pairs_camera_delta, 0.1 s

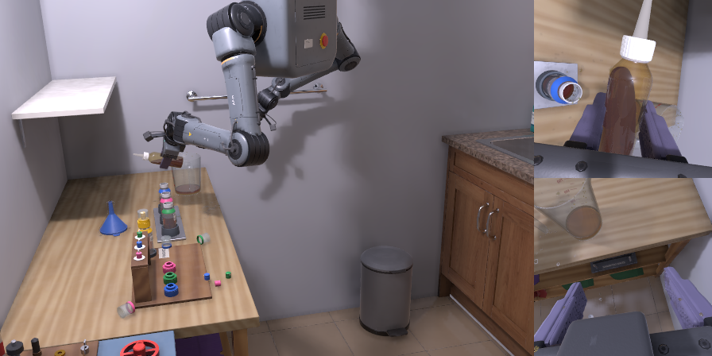R -124 -155 2224, -61 78 15, -15 -30 94, 94. L -359 -64 1909, -38 55 75, -7 -82 57, 40. Base. Camera 717, -3 -95 -31

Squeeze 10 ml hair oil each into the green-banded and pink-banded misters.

R: position x=+0 y=+0 z=+0 rotation rx=+0.1 ry=+0.0 rz=+0.0 | L: position x=+20 y=-3 z=-25 rotation rx=+14.9 ry=-10.6 rz=-10.7 grip=-2 | base forward=+0 left=+0 turn_left=+0.0
